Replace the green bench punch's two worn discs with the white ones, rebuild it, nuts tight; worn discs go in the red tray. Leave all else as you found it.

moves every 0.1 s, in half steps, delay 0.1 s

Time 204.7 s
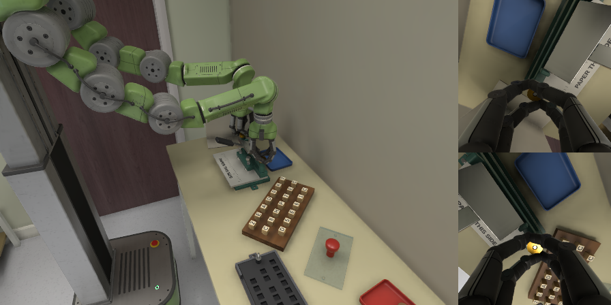C534 R523652464500600500598500481000t519490647i518498642m482512648r482504642e450593439 L507652508500600500429500429000t520496641i518490648m482503642r482510648e430582512

Rt499528481i500475478 Li500540471m500525479
R497502499500502500500t499522485i500481484m500466476r500517484 L497500499t499491491i500534476m500519483r500466476
R497504499500504500500t500503495i500503497m500489492r500496497 L499500496500502500500t499509500i500512492m500497497r500488491
R496504500t500482500i500527505m500515500r500472504 L499500496t499529504i500486500m500473504r500514499
R496502500501504502500t500476502i500535507m500523502r500464506 L499500496499504498500t499535506i500477502m500465505r500522501
R496494500i500540508r500460508 L497498497t499535506i500478503m500463507
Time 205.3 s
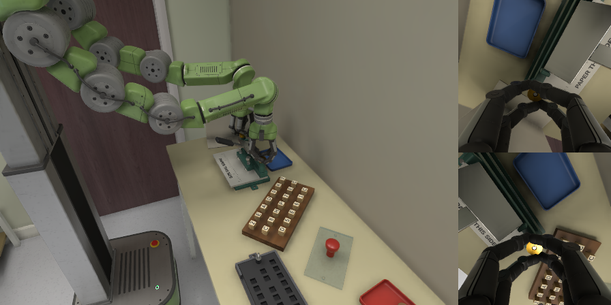C534 R524652464500600500598499480000t519486644i518500638m482512645r482501638e450593439 L508652508500600500429500429000t520503640i518490645m482499639r482512645e431582512

R496490500t500491501i500529504m500512501r500470505 L497484499t499513501i500487501m500483502r500512501
R498470501499498498500t500499500i500507501m500503500r500493501 L498468501500498500500t499501500i500496499m500496500r500503500
R496456501499494498500t500502500i500497500r500504500 L496458501500494500500t500495500i500500499m500503500
R496438500500482500500t500502500i500493500m500499500r500507500 L493440503498482501500t500496501r500499500
R497422493500466500500t500502500m500498500r500505500 L489422506501466502500i500501500
